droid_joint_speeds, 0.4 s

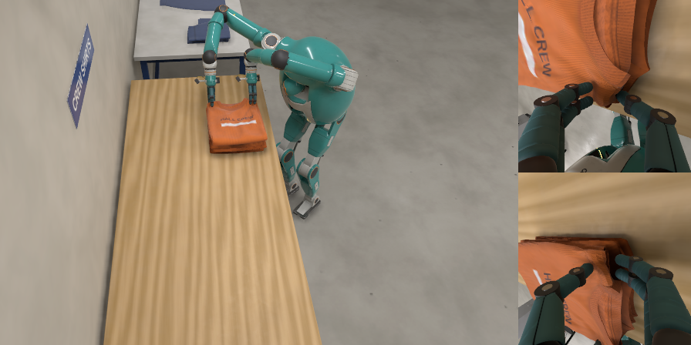R joints 86 108 -75 125 -77 45 -16, 442 -316 888, 29 33 -90, -57 -69 -44, 31, tips 0 -25 146, 12 23 147, -12 23 147. L joints 146 -9 -93 81 -71 88 -16, 278 -180 890, 30 34 -89, -57 -69 -45, 33, tips 0 26 146, 12 -25 146, -12 -24 147. Torso joints 412. Base. Camera 1715 1168 2375, -52 -46 -72, -69 73 3

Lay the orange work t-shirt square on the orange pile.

[0.03, -0.02, 0.03, -0.01, -0.01, 0.16, 0.04, 0.64, 0.000, -0.013, 0.000, 0.000, 0.012, 0.000, 0.000, 0.014, 0.000, -0.03, 0.05, 0.04, 0.03, 0.00, -0.05, -0.01, 0.63, 0.000, 0.012, 0.000, 0.000, -0.012, 0.000, 0.000, -0.012, 0.000, 0.000, 0.000, 0.000, 0.000]
